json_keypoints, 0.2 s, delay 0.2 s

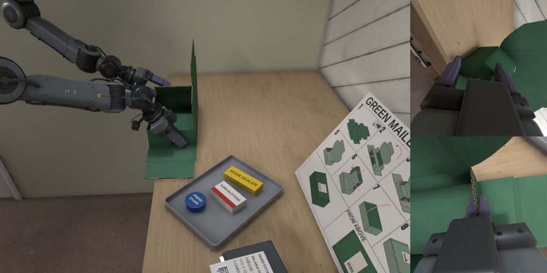R 475 -113 842, 56 1 -83, 0 -100 -1, 7. L 402 139 902, 86 3 -52, 48 -42 77, 72. Base. Camera 541 -924 1455, 1 80 -59, 100 -4 -3
{"right": {"points": [407.7, -113.9, 941.2, 475.3, -99.5, 842.2, 475.3, -126.6, 842.0]}, "left": {"points": [299.6, 135.1, 964.2, 424.3, 119.3, 937.6, 380.5, 158.1, 867.1]}, "base": [0.0, 0.0, 0.000]}

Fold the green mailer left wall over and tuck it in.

{"right": {"points": [404.1, -113.6, 936.3, 472.0, -101.6, 837.6, 472.3, -121.6, 837.4]}, "left": {"points": [356.5, 115.7, 982.7, 455.7, 83.7, 910.6, 422.7, 152.2, 881.0]}}
